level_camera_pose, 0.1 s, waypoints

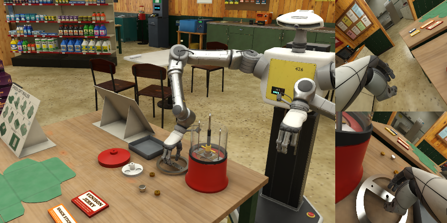R 25 762 1242, 0 100 0, -73 0 -68, 39, tips 14 23 134, 25 78 135, 6 77 135, -11 45 63. L 429 521 937, -5 100 -7, 56 9 82, 21, tips 16 -34 132, 25 -71 134, 6 -72 134, -11 -44 70. Base. Camera 794, 0 37 93, 100 0 0
R506690560500600500427500432039t500500500i500500500m500500500r500500500 L607630484495600493556509582021t500500500i500500500m500500500r500500500 B500500500

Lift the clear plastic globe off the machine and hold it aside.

R506680560499600500426499433044t500497500i500503500m500503500r500499506 L600623494495600494556508583023t499503501i500499501m500499501r500500501 B500499500
